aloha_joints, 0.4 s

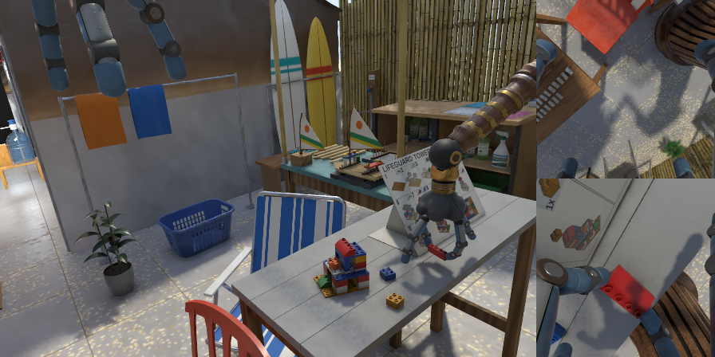R joints 76 74 -143 119 44 -57 -97, 379 -355 56, 0 0 -100, -95 30 0, 57, tips 0 -38 178, 126 0 173, 0 38 178, -121 0 174. L joints -27 107 70 135 -116 -92 -21, 368 477 634, 0 0 -100, 0 -100 0, 195, tips 0 110 179, 110 0 179, 0 -110 179, -110 0 179. Torso joints 585. Base. Camera -65 572 642, 75 -57 -33, -63 -77 -10
[-0.471, 1.860, 1.216, 2.352, -2.019, -1.610, -0.372, 1.00, 0.000, 0.110, 0.179, 0.110, 0.000, 0.179, 0.000, -0.110, 0.179, -0.110, 0.000, 0.179, 1.320, 1.291, -2.487, 2.069, 0.762, -1.002, -1.698, 0.29, 0.000, -0.038, 0.178, 0.126, 0.000, 0.173, 0.000, 0.038, 0.178, -0.121, 0.000, 0.174, 0.585, 0.000, 0.000, 0.000]

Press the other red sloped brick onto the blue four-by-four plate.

[-0.470, 1.860, 1.219, 2.350, -2.017, -1.610, -0.370, 1.00, 0.000, 0.110, 0.179, 0.110, 0.000, 0.179, 0.000, -0.110, 0.179, -0.110, 0.000, 0.179, 1.264, 1.344, -2.346, 2.216, 0.862, -1.145, -1.588, 0.21, 0.000, -0.012, 0.166, 0.130, 0.000, 0.170, 0.000, 0.003, 0.160, -0.116, 0.000, 0.177, 0.586, 0.000, 0.000, 0.000]
